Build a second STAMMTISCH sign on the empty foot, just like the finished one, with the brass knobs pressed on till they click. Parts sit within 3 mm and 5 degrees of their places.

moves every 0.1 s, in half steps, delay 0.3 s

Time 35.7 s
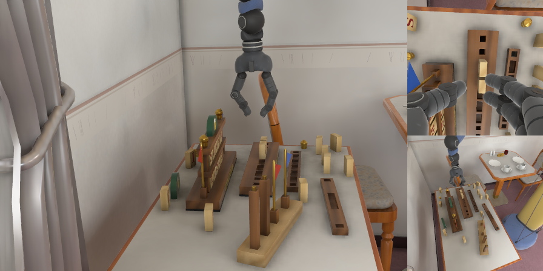C518 R534593615503600498597497477028t500475676i515525678m485525678e616462665

R402476483501512501500e422494437
R402490483501512501500e422498429
R402506483501510501500
R414526484503510503500
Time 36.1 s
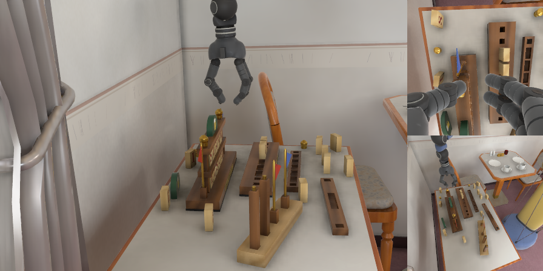C518 R513583612504600498595496469028t500475676i515525678m485525678e603459655

R429546486502508504500
R451568491500506503500
R471586496
R489590498503502503500
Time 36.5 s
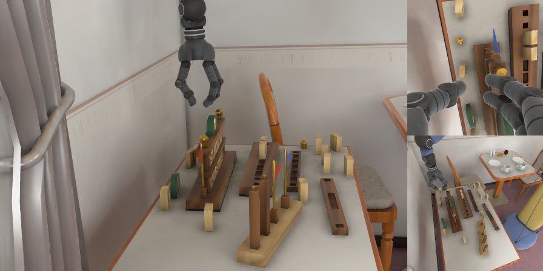C518 R492585609504600498592496462028t500474676i515525678m485525678e587461640

R499584499
R503566497e486542471
R506544500
R504522498
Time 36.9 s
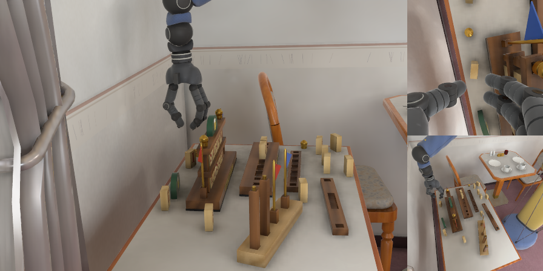C518 R483600608504600498591496459028t500474676i515525678m485525678e579471629

hold
hold
hold
hold
